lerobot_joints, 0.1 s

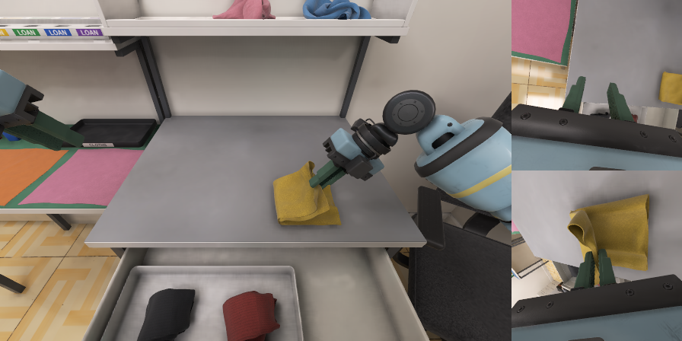R joints 101 38 -52 93 94 -86 49, 573 -139 192, 1 56 -83, 0 -83 -56, 9. L joints 148 70 -89 111 97 -79 43, 542 330 326, 44 -22 -87, -5 -97 22, 36. Torso joints 263. Base. Head 0 42. Camera 240 0 529, 74 0 -67, 0 -100 0
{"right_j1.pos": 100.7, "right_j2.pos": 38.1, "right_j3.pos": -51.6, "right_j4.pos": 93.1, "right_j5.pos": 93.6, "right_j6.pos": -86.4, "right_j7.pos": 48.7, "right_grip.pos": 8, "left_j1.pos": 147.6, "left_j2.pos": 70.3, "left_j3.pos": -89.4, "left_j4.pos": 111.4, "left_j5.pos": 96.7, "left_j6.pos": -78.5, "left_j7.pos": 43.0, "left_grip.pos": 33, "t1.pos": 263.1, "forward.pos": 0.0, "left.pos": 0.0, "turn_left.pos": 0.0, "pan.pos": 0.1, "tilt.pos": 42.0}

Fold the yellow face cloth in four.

{"right_j1.pos": 96.6, "right_j2.pos": 40.5, "right_j3.pos": -49.4, "right_j4.pos": 92.8, "right_j5.pos": 95.9, "right_j6.pos": -83.6, "right_j7.pos": 44.2, "right_grip.pos": 4, "left_j1.pos": 147.6, "left_j2.pos": 70.3, "left_j3.pos": -89.4, "left_j4.pos": 111.3, "left_j5.pos": 96.6, "left_j6.pos": -78.5, "left_j7.pos": 43.0, "left_grip.pos": 33, "t1.pos": 263.1, "forward.pos": 0.1, "left.pos": 0.0, "turn_left.pos": 0.0, "pan.pos": 0.1, "tilt.pos": 41.9}
